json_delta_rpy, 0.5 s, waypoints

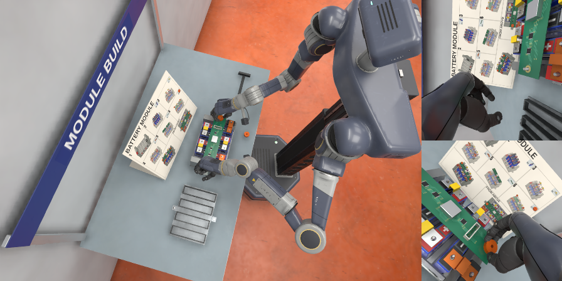R 417 -29 131, 0 0 -100, 100 -2 0, 15, tips 6 32 123, 25 58 124, 6 66 125, -10 43 56, -22 42 51. L 502 259 182, 43 42 -80, -70 71 0, 13, tips 16 -27 125, 15 -66 125, 6 -43 74, -10 -40 66, -21 -39 60. Base. Camera 510 480 1244, -4 -33 -94, -100 -3 5

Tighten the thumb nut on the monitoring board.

{"right": {"position": {"x": 1.2, "y": -5.2, "z": 1.3}, "rotation": {"roll": -0.3, "pitch": 0.2, "yaw": -7.3}, "grip": 0.00, "thumb": {"thumb_x": 22.3, "thumb_y": 37.2, "thumb_z": -18.6}, "index": {"index_x": -4.0, "index_y": -16.8, "index_z": -7.9}, "middle": {"middle_x": -1.2, "middle_y": -21.6, "middle_z": -10.2}, "ring": {"ring_x": -0.1, "ring_y": -0.4, "ring_z": -0.1}, "little": {"little_x": 0.4, "little_y": 0.0, "little_z": 0.0}}, "left": {"position": {"x": -0.1, "y": -0.7, "z": 0.2}, "rotation": {"roll": 0.1, "pitch": 0.0, "yaw": 0.0}, "grip": 0.14, "thumb": {"thumb_x": -0.1, "thumb_y": 0.0, "thumb_z": 0.0}, "index": {"index_x": -0.3, "index_y": -0.1, "index_z": -0.1}, "middle": {"middle_x": -0.4, "middle_y": -0.1, "middle_z": -0.5}, "ring": {"ring_x": 0.0, "ring_y": 0.1, "ring_z": 0.0}, "little": {"little_x": 0.2, "little_y": 0.0, "little_z": 0.0}}, "base": {"forward": 0.0, "left": -0.1, "turn_left": 0.0}}
